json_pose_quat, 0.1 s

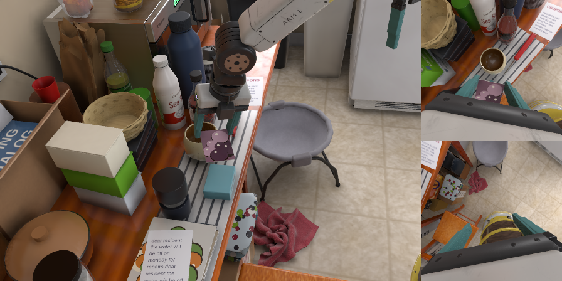R 512 33 257, 0 0 -100, 0 -100 0, 110. L 624 521 140, 32 11 -94, -28 -94 -20, 67. Camera -29 825 776, 67 -30 -68, -50 -86 -11
{"right": {"position": [0.512, 0.033, 0.257], "rotation": [0.001, 1.000, 0.000, -0.001], "gripper": 0.110}, "left": {"position": [0.624, 0.521, 0.140], "rotation": [0.079, -0.973, 0.157, -0.151], "gripper": 0.067}}

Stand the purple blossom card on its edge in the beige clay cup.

{"right": {"rotation": [0.000, 1.000, 0.000, -0.001]}, "left": {"position": [0.631, 0.522, 0.153], "rotation": [0.104, -0.970, 0.099, -0.194], "gripper": 0.065}}
